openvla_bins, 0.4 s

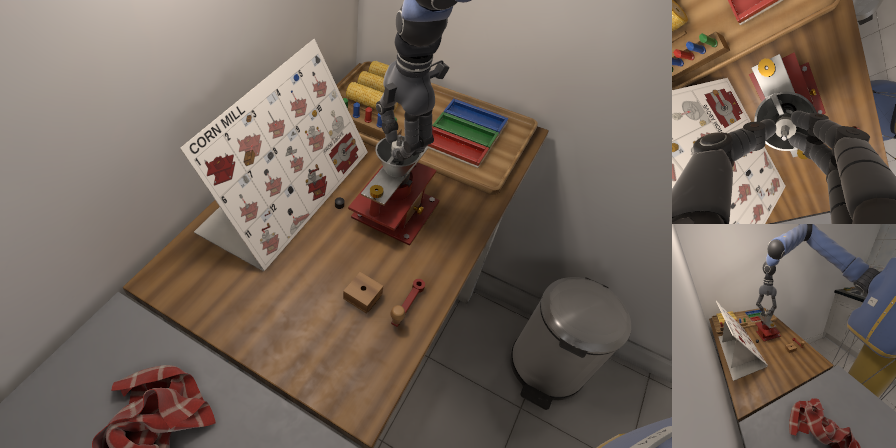R 124 -162 1013, -4 59 81, 51 70 -49, 17, tips 0 -22 176, 15 18 178, -15 18 177. Base. Camera 873, 0 -64 -77

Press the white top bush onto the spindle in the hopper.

129 126 126 128 128 128 4 128 128 128 128 128 128 128 128 128 128 128 128
